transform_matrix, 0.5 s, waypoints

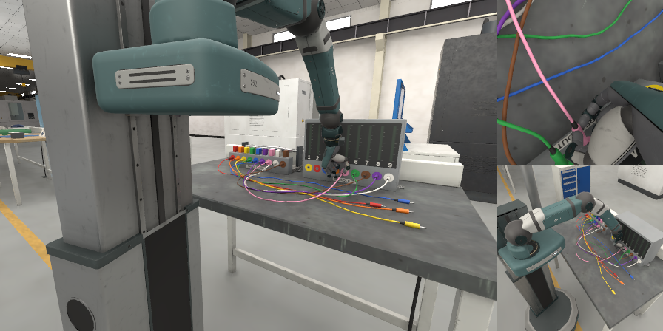R 304 624 45, 69 27 -67, -72 23 -65, 1, tips 18 35 107, 18 57 108, 7 45 63. Base. Camera 261 -334 260, -34 92 -20, 94 35 0
matrix: 0.021 -0.723 0.690 0.304 -0.936 0.228 0.268 0.624 -0.351 -0.652 -0.672 0.045; gripper: 0.001; thumb: 0.018 0.035 0.107; index: 0.018 0.057 0.108; middle: 0.007 0.045 0.063
base: 0.000 0.000 0.000

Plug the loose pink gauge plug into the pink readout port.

matrix: 0.030 -0.722 0.691 0.307 -0.936 0.222 0.273 0.631 -0.350 -0.655 -0.669 0.046; gripper: 0.000; thumb: 0.021 0.061 0.089; index: 0.024 0.034 0.089
base: 0.000 0.000 -0.001
